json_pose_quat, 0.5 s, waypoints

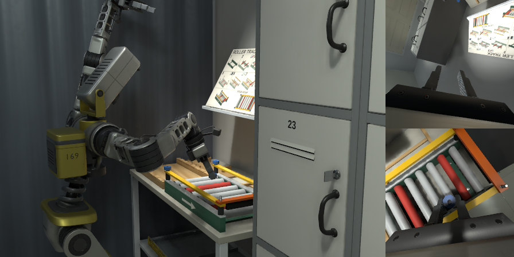R 336 -389 150, 39 -19 -90, -44 -90 0, 27. L 312 43 757, 40 -87 -28, 88 45 -13, 41. Camera -465 -1599 551, 51 85 -16, 86 -51 -1
{"right": {"position": [0.336, -0.389, 0.150], "rotation": [0.050, 0.949, -0.223, 0.218], "gripper": 0.027}, "left": {"position": [0.312, 0.043, 0.757], "rotation": [0.482, 0.384, 0.703, -0.355], "gripper": 0.041}}

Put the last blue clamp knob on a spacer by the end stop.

{"right": {"position": [0.294, -0.476, 0.154], "rotation": [0.052, 0.947, -0.229, 0.217], "gripper": 0.000}}
